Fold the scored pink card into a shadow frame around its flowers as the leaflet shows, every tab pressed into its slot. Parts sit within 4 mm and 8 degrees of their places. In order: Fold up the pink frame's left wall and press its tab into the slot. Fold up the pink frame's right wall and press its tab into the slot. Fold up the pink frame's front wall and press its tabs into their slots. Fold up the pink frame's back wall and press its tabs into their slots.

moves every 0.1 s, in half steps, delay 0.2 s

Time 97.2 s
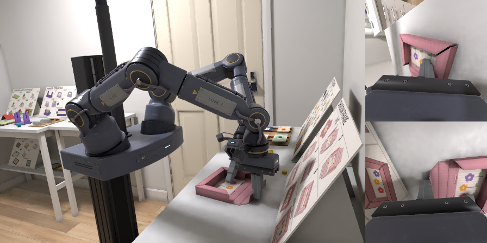C513 R543604430500600500420500561000e475506436 L527604459456569443542572554000e553516554

R472458521
R472472521
R470482522e481476497
R467490525
R470510522
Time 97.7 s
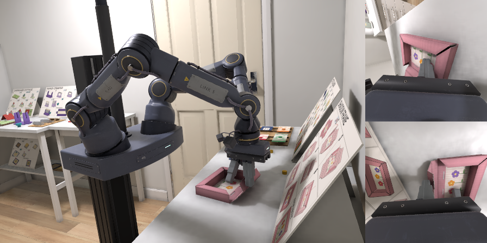C513 R537595434501600499421501561000e469496437 L527604459456569443542572554000e553516554

R479530516
R490540509
R493546506503500503534
R500528500
R505498497
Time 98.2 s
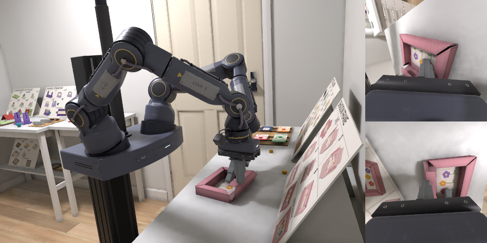C513 R533596438501600499421501561000e467494437 L527604459456569443543572554000e554516554

R512492491506500509500
R517496487515500519500
R519492485519500524500
R515482488519500526500
R507488494519500526500
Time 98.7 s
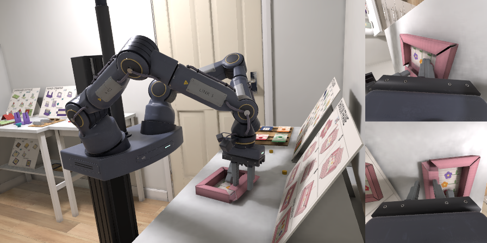C513 R535598436491599507421488560034e473504436 L527604459456569443542572554000e553516554

R495506503520500524500
R483530513515500517500
R473548517509500510500
R474534519498500499500
R477506516488500486500
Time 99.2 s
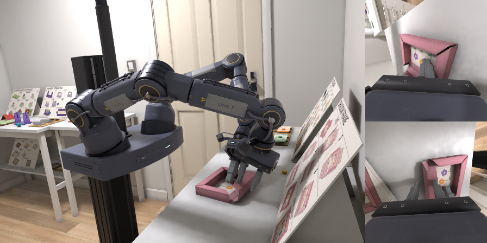C513 R535598436472594521425465557034e479517437 L527604459456569443542572554000e553516554

R479488514484500477500
R479488514484500477500
R484496510484500477497
R491504506484500479508
R495510503484500479500
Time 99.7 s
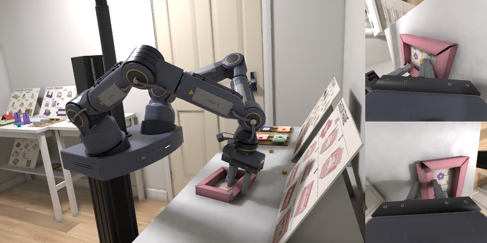C513 R529601441485598512422481559034e470501435 L527604459456569443542572554000e553516554

R498516500485500483500
R498514500491500490500
hold
hold
R500502498500500500490
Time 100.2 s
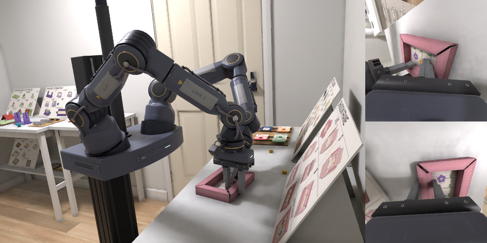C513 R529603441500600500420500560033e468495437 L527604459456569443542572554000e553516554

R500502498500500500490
R500500498500500500490
hold
hold
R498500500500500500492
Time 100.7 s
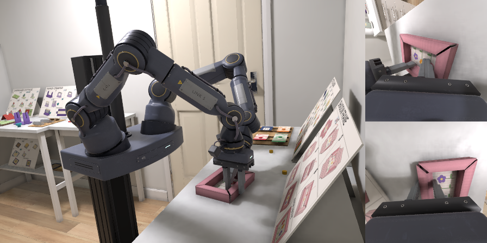C513 R529603441500600500420500560030e468495437 L527604459456569443542572554000e553516554

hold
hold
hold
R495494503500500500500
R495492503500502500496
